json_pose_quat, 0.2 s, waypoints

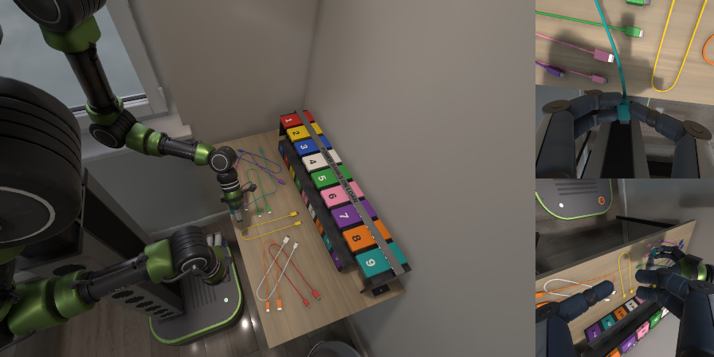R 230 -156 176, 24 53 -81, 0 84 54, 25, tips 0 -22 130, 12 21 130, -12 21 130. L 302 19 68, -1 1 -100, 3 -100 -1, 9, tips 0 14 128, 12 -11 130, -12 -14 130. Base. Camera 260 -436 910, 20 54 -82, 95 -33 1
{"right": {"position": [0.230, -0.156, 0.176], "rotation": [0.118, 0.034, 0.952, 0.281], "gripper": 0.025, "thumb": [0.000, -0.022, 0.130], "index": [0.012, 0.021, 0.130], "middle": [-0.012, 0.021, 0.130]}, "left": {"position": [0.302, 0.019, 0.068], "rotation": [0.007, -1.000, -0.017, 0.003], "gripper": 0.009, "thumb": [0.000, 0.014, 0.128], "index": [0.012, -0.011, 0.130], "middle": [-0.012, -0.014, 0.130]}, "base": [0.000, 0.000, 0.000]}

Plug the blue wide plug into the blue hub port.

{"right": {"rotation": [0.117, 0.035, 0.952, 0.281]}, "left": {"position": [0.321, -0.042, 0.041], "rotation": [0.002, -0.990, -0.141, 0.001], "gripper": 0.000, "thumb": [0.000, 0.010, 0.127], "index": [0.012, -0.010, 0.129], "middle": [-0.012, -0.011, 0.129]}}
